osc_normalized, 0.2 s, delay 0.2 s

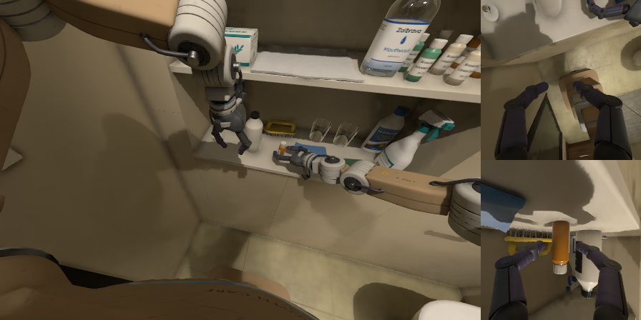R 619 -32 43, 67 60 -44, -66 75 1, 51, tips 0 -34 146, 0 33 146. L 433 131 192, 17 -4 -98, -26 -97 0, 40, tips 0 28 146, 0 -28 147. Camera 98 20 523, 65 17 -74, 25 -97 0

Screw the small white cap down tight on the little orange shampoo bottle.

[-0.057, -0.042, 0.007, 0.000, 0.000, 0.000, 0.21, 0.000, 0.000, 0.000, 0.000, 0.000, 0.000, 0.000, 0.000, 0.000, 0.000, 0.000, 0.000, 0.36, 0.000, 0.000, 0.000, 0.000, 0.000, 0.000]
